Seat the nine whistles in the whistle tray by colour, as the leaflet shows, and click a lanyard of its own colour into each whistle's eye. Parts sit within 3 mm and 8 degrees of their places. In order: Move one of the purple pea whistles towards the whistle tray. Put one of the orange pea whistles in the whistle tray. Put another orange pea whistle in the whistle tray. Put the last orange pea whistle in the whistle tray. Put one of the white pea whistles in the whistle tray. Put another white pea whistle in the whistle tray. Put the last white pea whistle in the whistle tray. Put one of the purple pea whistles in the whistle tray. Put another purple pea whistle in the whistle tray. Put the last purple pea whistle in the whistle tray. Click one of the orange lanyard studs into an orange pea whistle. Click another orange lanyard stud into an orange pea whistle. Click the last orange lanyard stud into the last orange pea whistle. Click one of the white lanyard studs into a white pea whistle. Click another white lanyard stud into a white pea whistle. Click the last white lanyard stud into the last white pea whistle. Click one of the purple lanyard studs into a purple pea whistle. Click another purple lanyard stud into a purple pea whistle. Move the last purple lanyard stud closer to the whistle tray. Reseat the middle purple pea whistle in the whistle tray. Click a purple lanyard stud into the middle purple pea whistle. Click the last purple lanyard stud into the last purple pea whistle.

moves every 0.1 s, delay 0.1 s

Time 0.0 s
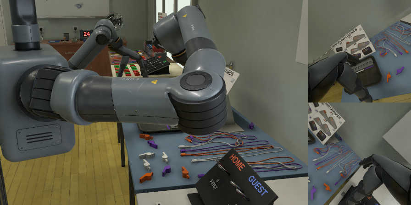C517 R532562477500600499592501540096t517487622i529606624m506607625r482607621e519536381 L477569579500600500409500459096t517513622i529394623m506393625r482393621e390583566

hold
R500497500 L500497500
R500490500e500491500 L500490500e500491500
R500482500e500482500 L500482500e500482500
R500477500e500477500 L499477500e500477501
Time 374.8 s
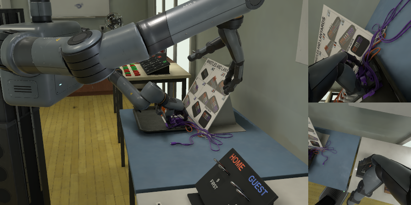C517 R537539456442574534579562500096t517487622i529606623m506607625r482607621e467522414 L526625600505589545405518476038t516491624i527417625m506456569r487460561e436562633

L500497502492500500500t500495500i500505500m500500498
L499499504487500499500t500496500i499505500
L499500505484500499500t500496500i499506500
L498500505482500499500e484480510
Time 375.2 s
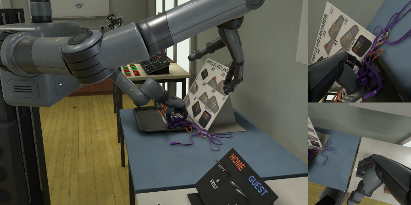C517 R537539456442574534579562500096t517487622i529606623m506607625r482607621e467522414 L526624601506593535405516474032t517487624i526421625m506456567r487459560e433558635

L498501505480500498500t500499500m500500501
L498502505480501499500t500501500i500503500m500500502r500500501
L498502505481501499500r500500502
L498502505484500499500t500502500m500500503r500501503
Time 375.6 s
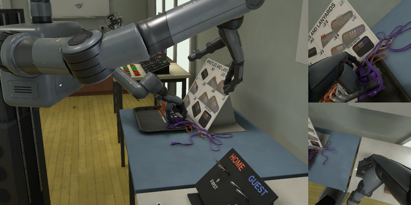C517 R537539456442574534579562500096t517487622i529606623m506607625r482607621e467522414 L526624602508599507405510471030t517485624i526421625m506456568r487459560e426551638

L498502504487499499500i500502500
L500500502492500499500i500497500m500500506r500501505
Lt500501500
L500500500499500500500
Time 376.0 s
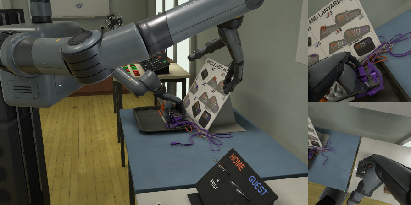C517 R536539456442574534579562500096t517487622i529606623m506607625r482607621e467522414 L525625603509599489405505469030t517486624i526424625m506456570r487460562e421548639

hold
hold
hold
hold
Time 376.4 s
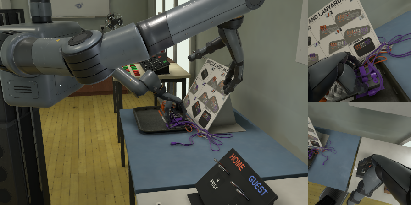C517 R537539456442574534579562500096t517487622i529606623m506607625r482607621e467522414 L525625603509599487405505470032t517487624i527420625m506456575r487460566e420548639

L500500499
L500499498
L500498498
L499498498
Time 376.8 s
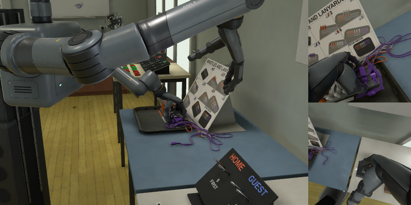C517 R537539456442574534579562500096t517487622i529606623m506607625r482607621e467522414 L525625602509599487405505470032t517487624i527420625m506456575r487460566e420549639

L499498498
hold
L500500499
hold
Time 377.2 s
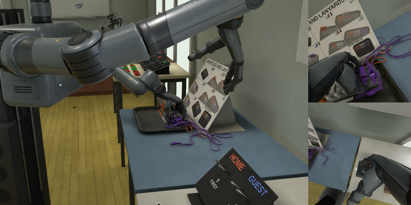C517 R536539456442574534579562500096t517487622i529606623m506607625r482607621e467522414 L525624602509599487405505470033t517487624i527420625m506456575r487460566e420548639

hold
hold
hold
hold
L500500502500506499500e502490502
